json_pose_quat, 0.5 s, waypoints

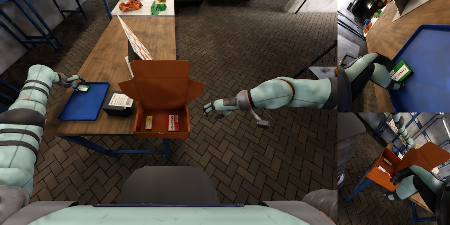R 367 -175 937, 3 13 -99, 25 96 14, 29, tips 13 18 104, 18 60 105, 4 60 105. L 632 533 819, 0 1 -100, -99 13 0, 41, tips 13 -12 105, 18 -66 105, 3 -66 105. Base. Head 0 50. Camera 143 0 1335, 52 0 -86, 0 -100 0
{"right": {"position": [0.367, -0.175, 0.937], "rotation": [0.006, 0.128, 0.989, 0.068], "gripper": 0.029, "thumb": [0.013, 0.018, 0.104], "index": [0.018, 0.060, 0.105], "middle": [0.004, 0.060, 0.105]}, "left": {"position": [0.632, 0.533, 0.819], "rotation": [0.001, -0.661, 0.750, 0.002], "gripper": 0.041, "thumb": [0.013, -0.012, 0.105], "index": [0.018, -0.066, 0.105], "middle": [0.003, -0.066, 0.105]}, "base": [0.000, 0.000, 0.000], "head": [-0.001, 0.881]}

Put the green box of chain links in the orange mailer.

{"right": {"thumb": [0.012, 0.018, 0.104], "index": [0.017, 0.061, 0.105]}, "left": {"position": [0.631, 0.532, 0.883], "rotation": [0.001, -0.659, 0.752, 0.003], "gripper": 0.026, "thumb": [0.014, -0.026, 0.103], "index": [0.017, -0.056, 0.104], "middle": [0.003, -0.061, 0.104]}}
